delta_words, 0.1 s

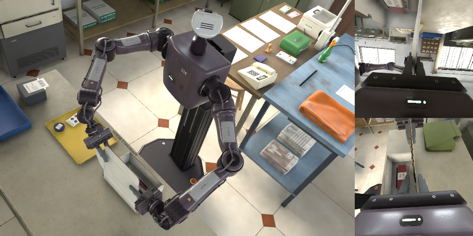R -93 1157 741, 53 67 -52, -71 0 -71, 22. L 28 1176 621, -69 21 69, -71 0 -70, 8. Base. Camera 1364, 14 74 65, 98 -18 0

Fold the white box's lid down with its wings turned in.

R left 23 down 9 away 26 tipaway 0 open 3 L right 0 tipaway 0 close 8 B500500500
